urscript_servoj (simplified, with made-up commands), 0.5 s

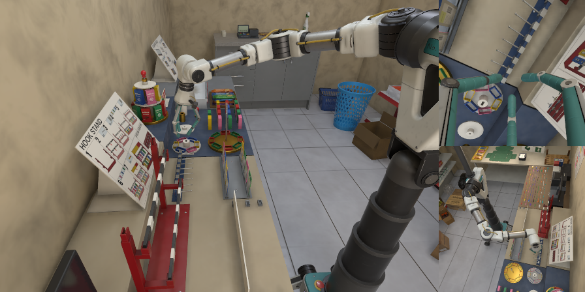R joints 70 52 -81 74 76 -71 24, 679 -450 192, 16 0 -99, 99 -1 16, 39, tips 0 -26 199, 22 13 199, -23 13 199. Torso joints 523. Base. Camera 570 526 760, -5 -83 -55, -100 6 0
servoj([1.2212, 0.9049, -1.4168, 1.2929, 1.3245, -1.2458, 0.4102])
rq_move(198)
set_thumb([0.000, -0.026, 0.199])
set_index([0.022, 0.013, 0.199])
set_middle([-0.023, 0.013, 0.199])
set_torso([0.523])
set_base([0.000, 0.000, 0.0000])

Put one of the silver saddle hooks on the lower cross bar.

servoj([1.1575, 0.9293, -1.4012, 1.1994, 1.3385, -1.1625, 0.2932])
rq_move(197)
set_thumb([0.000, -0.025, 0.199])
set_middle([-0.022, 0.013, 0.199])
set_base([0.000, 0.000, -0.0001])
